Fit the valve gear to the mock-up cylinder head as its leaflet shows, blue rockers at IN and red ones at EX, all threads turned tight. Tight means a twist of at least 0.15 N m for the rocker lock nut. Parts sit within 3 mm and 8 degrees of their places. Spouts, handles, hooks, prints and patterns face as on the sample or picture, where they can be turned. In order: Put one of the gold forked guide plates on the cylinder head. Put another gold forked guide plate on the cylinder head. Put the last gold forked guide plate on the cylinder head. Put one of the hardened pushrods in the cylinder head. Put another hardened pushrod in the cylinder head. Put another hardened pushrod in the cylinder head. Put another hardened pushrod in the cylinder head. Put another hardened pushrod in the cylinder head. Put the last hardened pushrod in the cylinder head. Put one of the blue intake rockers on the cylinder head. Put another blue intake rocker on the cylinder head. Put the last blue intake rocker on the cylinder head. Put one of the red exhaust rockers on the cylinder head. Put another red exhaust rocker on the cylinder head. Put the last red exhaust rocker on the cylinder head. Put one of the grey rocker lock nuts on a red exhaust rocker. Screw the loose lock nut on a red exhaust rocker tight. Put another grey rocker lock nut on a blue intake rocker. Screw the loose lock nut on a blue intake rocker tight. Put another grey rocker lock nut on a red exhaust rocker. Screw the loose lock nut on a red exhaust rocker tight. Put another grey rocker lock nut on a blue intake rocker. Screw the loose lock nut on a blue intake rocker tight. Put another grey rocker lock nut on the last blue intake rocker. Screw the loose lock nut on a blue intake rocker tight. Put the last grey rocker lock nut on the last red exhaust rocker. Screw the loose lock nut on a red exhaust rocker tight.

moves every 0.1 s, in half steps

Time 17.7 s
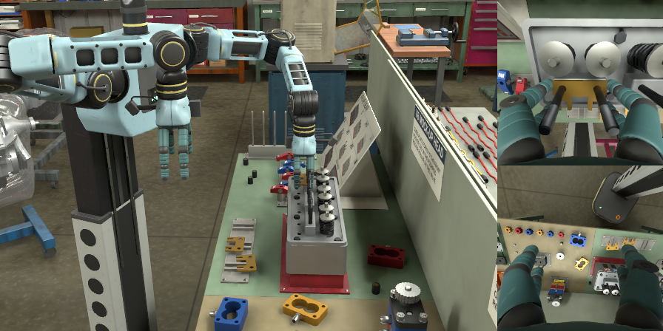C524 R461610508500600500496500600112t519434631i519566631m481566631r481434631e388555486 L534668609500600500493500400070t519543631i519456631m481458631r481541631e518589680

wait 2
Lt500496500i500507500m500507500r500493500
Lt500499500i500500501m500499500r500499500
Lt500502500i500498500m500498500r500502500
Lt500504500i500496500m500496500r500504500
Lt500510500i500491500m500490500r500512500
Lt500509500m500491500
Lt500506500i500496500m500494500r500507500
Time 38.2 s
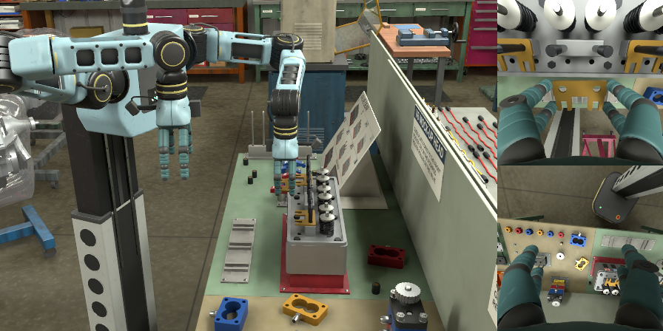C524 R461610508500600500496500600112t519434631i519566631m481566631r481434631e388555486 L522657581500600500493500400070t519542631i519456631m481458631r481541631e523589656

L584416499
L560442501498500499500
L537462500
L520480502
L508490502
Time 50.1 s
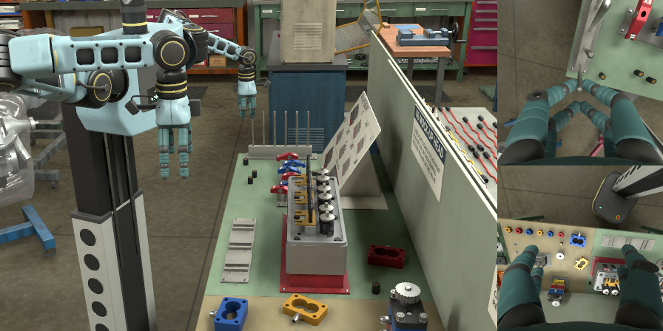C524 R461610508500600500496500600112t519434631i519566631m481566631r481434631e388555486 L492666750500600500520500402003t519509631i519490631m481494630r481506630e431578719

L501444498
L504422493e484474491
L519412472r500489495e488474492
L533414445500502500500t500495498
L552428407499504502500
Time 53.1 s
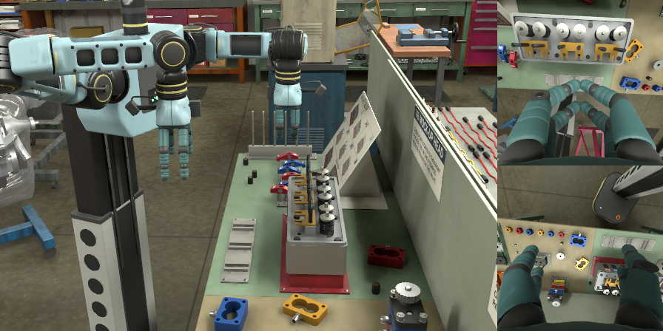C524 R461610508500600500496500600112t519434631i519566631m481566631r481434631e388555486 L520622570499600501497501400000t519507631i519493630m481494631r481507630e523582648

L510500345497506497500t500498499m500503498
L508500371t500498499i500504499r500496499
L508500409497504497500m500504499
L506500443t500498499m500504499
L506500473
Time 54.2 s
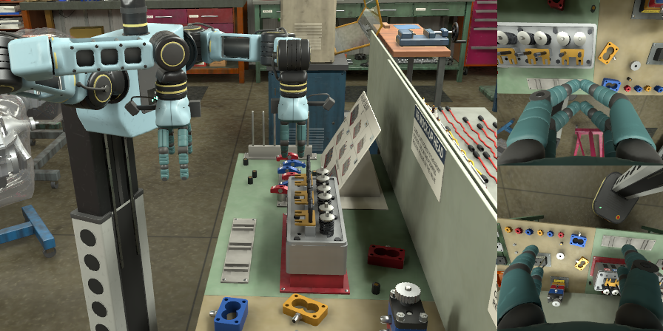C524 R461610508500600500496500600112t519434631i519566631m481566631r481434631e388555486 L522622547500600500494500400000t519506630i519493631m481494631r481507631e516579623

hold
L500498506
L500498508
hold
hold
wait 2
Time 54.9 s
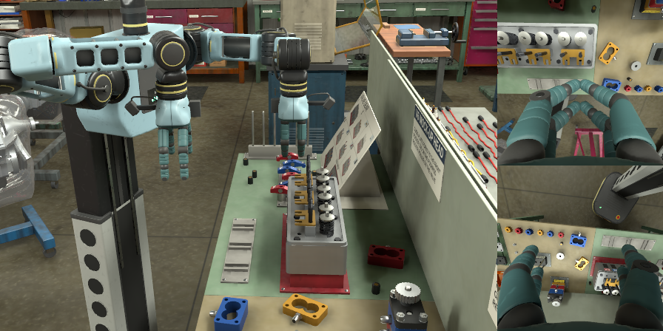C524 R461610508500600500496500600112t519434631i519566631m481566631r481434631e388555486 L522622548500600500494500400000t519506630i519493631m481494631r481507631e516579623

L495502524t500499500i500502499m500502499r500498499
L492506548500498500500t500504500i500496499m500496499r500504499
L488514592t500510500i500491500m500490500r500510500
L487520632500496500500t500511500i500489500m500488500r500511500
L486526665499494502500i500492501m500492501r500508501
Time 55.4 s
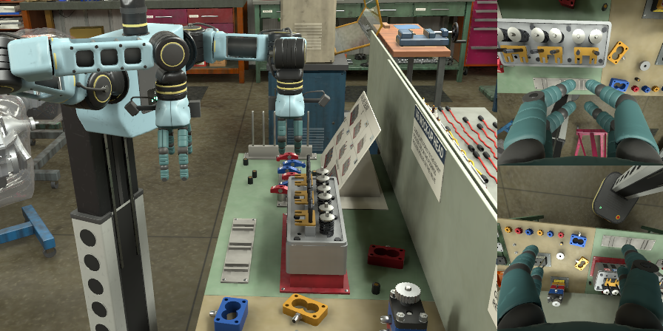C524 R461610508500600500496500600112t519434631i519566631m481566631r481434631e388555486 L521624561501600499495500400015t519516631i519485631m481484631r481516631e521581634

L486528683501492502500
L487532690501492502500
L490532693m500499500
L492532693504494501500
L494532694504494501500
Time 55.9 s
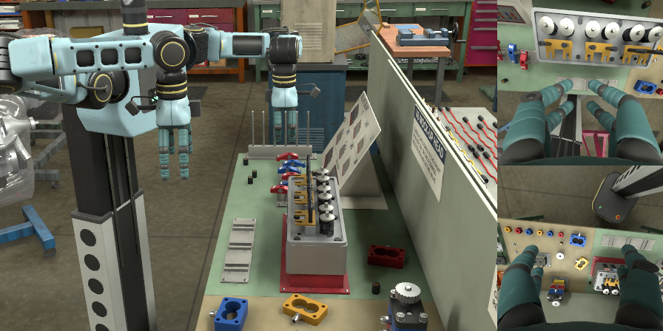C524 R461610508500600500496500600112t519434631i519566631m481566631r481434631e388555486 L520631598501600499500499400019t519518631i519483631m481482631r481518631e522586671

L494532692504492501500
L496532693
L496530693501494502500
L496530693501494502500
L494530692502492501500
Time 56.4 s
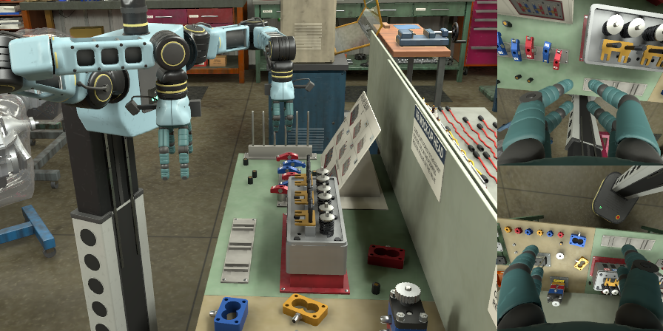C524 R461610508500600500496500600112t519434631i519566631m481566631r481434631e388555486 L520637636500600498504498400019t519518631i519483631m481482631r481518631e500585707

L492530691504492501500
L489530690504492501500
L485530689502494501500e321450550
L480530690502494501500e331456528
L477530689502494499500e347462510
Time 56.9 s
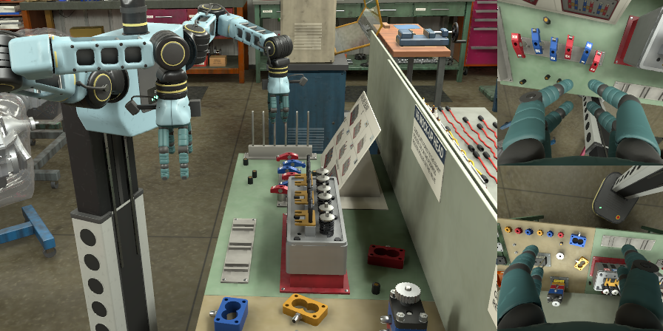C524 R461610508500600500496500600112t519434631i519566631m481566631r481434631e388555486 L518643673499600499509499400019t519518631i519483631m481482631r481518631e465575722

L470532689502492499500e366470496
L464530688e381474488
L458530688502494501500e398482485
L450530686502494501500
L441532683502492501500
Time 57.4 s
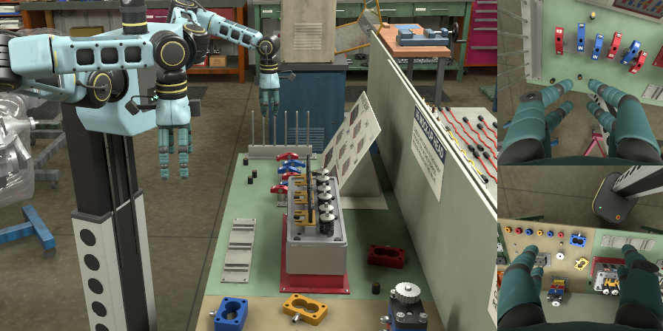C524 R461610508500600500496500600112t519434631i519566631m481566631r481434631e388555486 L511650709500600499514499401019t519518631i519483631m481482631r481518631e441570721

L433532681502492501500
L425530672502492501500e450504486
L422528663502494499500e460514488
L423526642502494499500e465516490
L433522618e477514493
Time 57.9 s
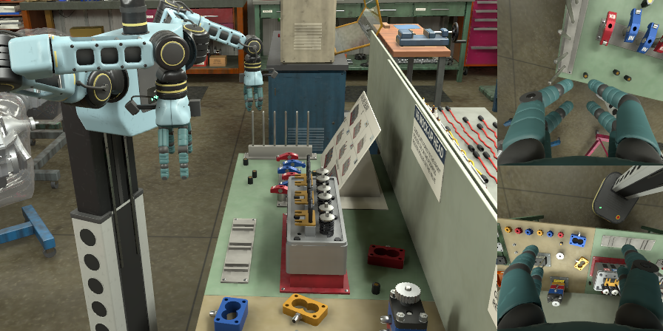C524 R461610508500600500496500600112t519434631i519566631m481566631r481434631e388555486 L497655742500600499518499402019t519518631i519483631m481482631r481518631e431571718

L448516585e487510496
L465510555e492506498
L481504528e498502499
Le500500500
L497500503
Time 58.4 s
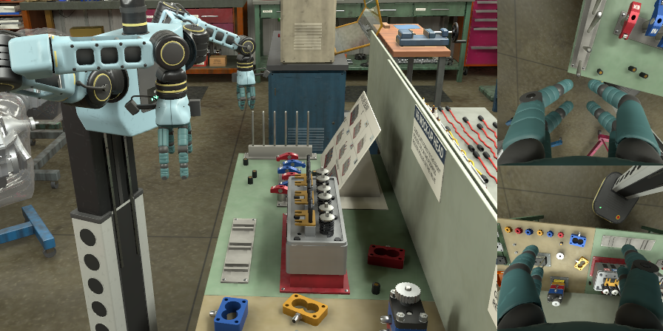C524 R461610508500600500496500600112t519434631i519566631m481566631r481434631e388555486 L492657751500600499519499402019t519518631i519483631m481482631r481518631e430572718

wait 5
L499500496
hold
L499500496
hold
hold
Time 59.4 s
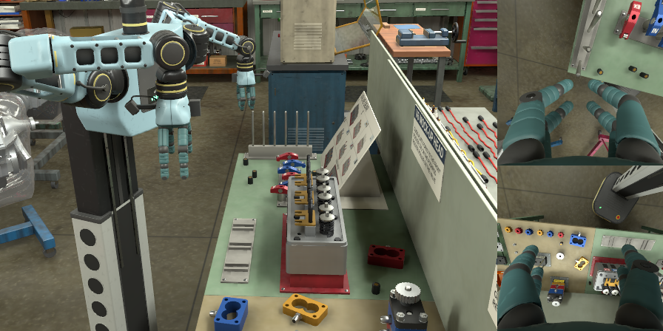C524 R461610508500600500496500600112t519434631i519566631m481566631r481434631e388555486 L492657750500600500519500402019t519518631i519483631m481482631r481518631e430572718

hold
L502506501500498500500
L505516504
L507534506
L507548506
L503548503
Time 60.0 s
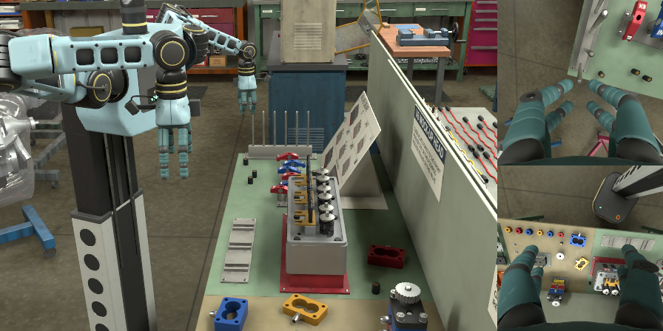C524 R461610508500600500496500600112t519434631i519566631m481566631r481434631e388555486 L493663751500600499520499402019t519518631i519483631m481482631r481518631e432574719

L501538502e509518505
L500522500e505516504
hold
hold
hold
hold
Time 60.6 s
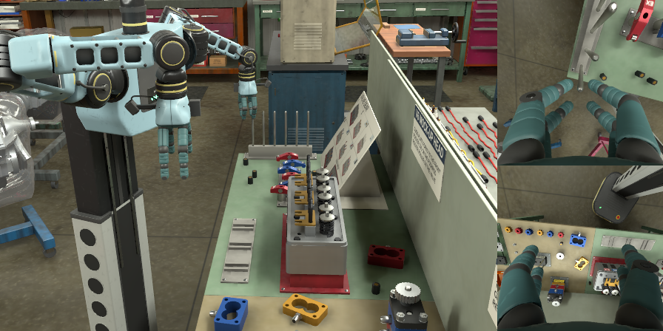C524 R461610508500600500496500600112t519434631i519566631m481566631r481434631e388555486 L493667752500600500520500402019t519518631i519483631m481482631r481518631e433576720

Lt500496500i500505500m500505500r500495500
hold
Lt500496500i500505500m500505500r500494500
Lt500496500i500505500m500505500r500494500
Lt500496500i500505500m500505500r500495500
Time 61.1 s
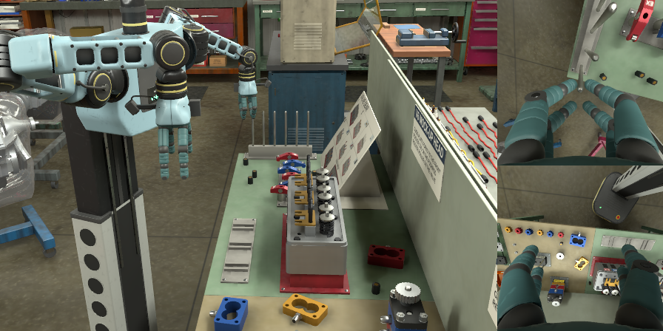C524 R461610508500600500496500600112t519434631i519566631m481566631r481434631e388555486 L493667752500600500520500402008t519513631i519489631m481488631r481511631e433576720

Lt500496500i500505500m500505500r500494500
Lt500496500i500505500m500505500r500494500
Lt500501500i500500499m500505500
Lt500498499i500504498m500502499r500497499
Lt500495498i500510496m500507497r500493496
Lt500491496i500514494m500511494r500488493
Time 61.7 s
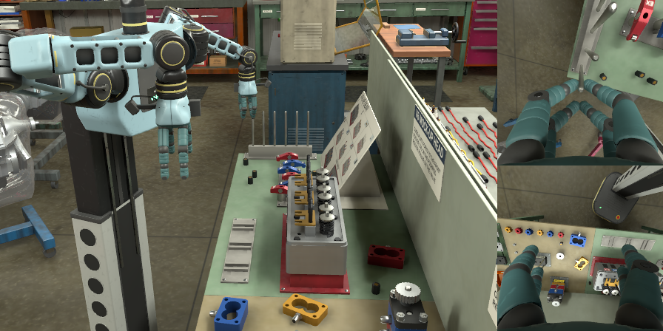C524 R461610508500600500496500600112t519434631i519566631m481566631r481434631e388555486 L493667752500600500520500402004t519511631i519491631m481493631r481505631e433576720

Lt500491496i500514494m500512494
Lt500491496r500489494
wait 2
L499492498
L497484495
L495466494
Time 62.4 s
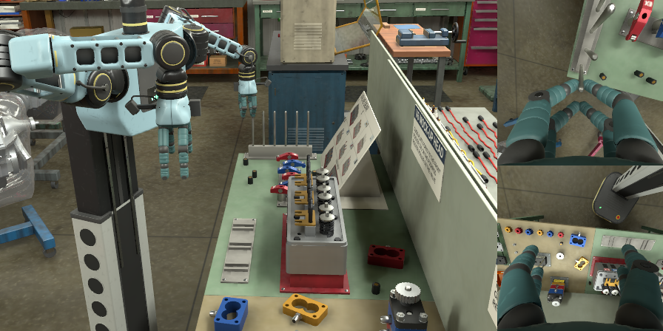C524 R461610508500600500496500600112t519434631i519566631m481566631r481434631e388555486 L493666751500600500520500402003t519511630i519492631m481493631r481505630e433576720

L496452493
L497436495
L497428497
L499432498e486482492
L499444498
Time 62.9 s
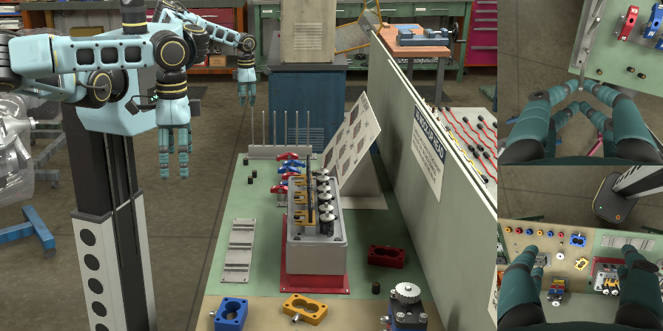C524 R461610508500600500496500600112t519434631i519566631m481566631r481434631e388555486 L492653751500600500520500402003t519510630i519492631m481493631r481505630e430571718

L501466498
L500482500
hold
hold
hold
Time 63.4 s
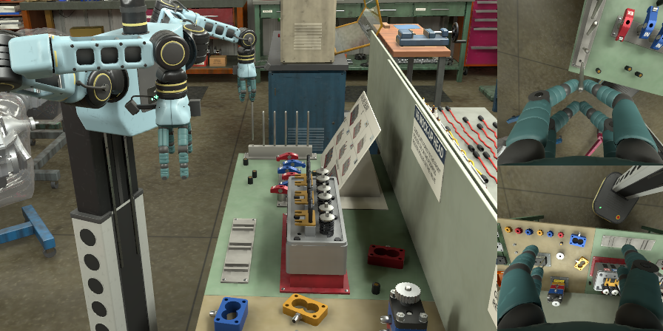C524 R461610508500600500496500600112t519434631i519566631m481566631r481434631e388555486 L493650751500600500520500402003t519510630i519492631m481493631r481505630e429570717

hold
L509494484
L521488462500502500500
L543480425
L561472391500504500500
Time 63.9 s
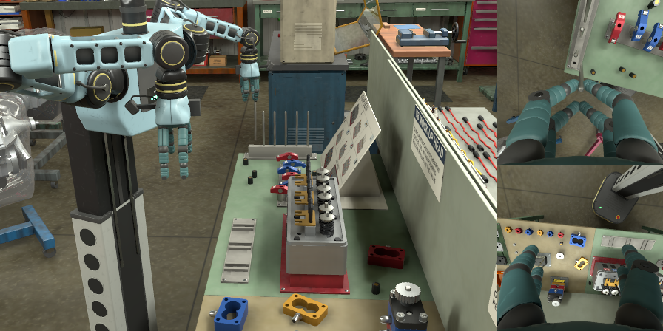C524 R461610508500600500496500600112t519434631i519566631m481566631r481434631e388555486 L497648744500600500519500402003t519510630i519492631m481493631r481505630e429569717

L572466360500506500500e523486507
L575462343500506500500
L570460331500506500500
L563460327500506500500
L556460322498508499500e566504517
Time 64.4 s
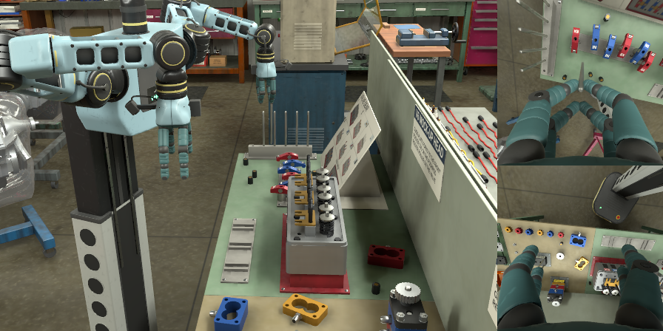C524 R461610508500600500496500600112t519434631i519566631m481566631r481434631e388554486 L511641713500600501515501401003t519510630i519492631m481493631r481505630e436565719

L548460320498508499500e578512518
L540460318498508499500e593520518
L533460316498506499500e612528516
L525460314498506499500
L519460314496506499500
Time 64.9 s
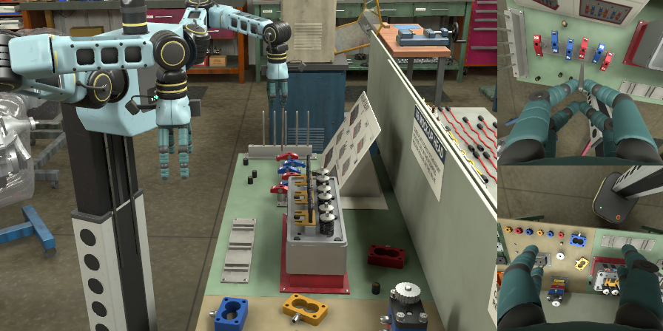C524 R461610508500600500496500600112t519434631i519566631m481566631r481434631e388555486 L518633677500600501510501401003t519510630i519492631m481493631r481505630e455569722

L515460313498508499500
L508460313498508499500
L506460312498508499500
L502460313
L500462313496506499500e681566365
